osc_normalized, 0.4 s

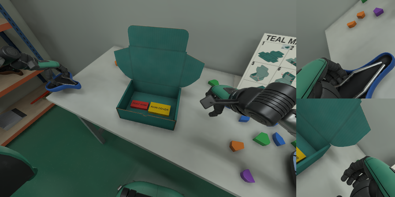R 437 -130 138, 9 1 -100, 98 17 9, 30, tips 15 24 124, 21 69 125, 4 69 125, -12 70 122, -28 72 109. L 514 588 81, -1 0 -100, -98 21 1, 42, tips 16 -16 124, 21 -72 125, 4 -74 125, -13 -81 122, -27 -88 110. Base. Head 13 43. Camera 135 20 510, 62 16 -77, 22 -97 -3

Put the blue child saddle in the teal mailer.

[0.000, 0.000, 0.000, 0.000, 0.000, 0.000, 0.38, 0.000, 0.000, 0.000, 0.000, 0.000, 0.000, 0.000, 0.000, 0.000, 0.000, 0.000, 0.000, 0.000, 0.000, 0.000, -0.051, -0.275, 0.393, 0.004, -0.001, 0.063, 0.43, -0.008, -0.005, -0.002, 0.000, 0.000, 0.000, 0.000, 0.000, 0.000, 0.000, 0.000, 0.000, 0.000, 0.000, 0.000, 0.000, 0.000, 0.000, 0.000, 0.000]
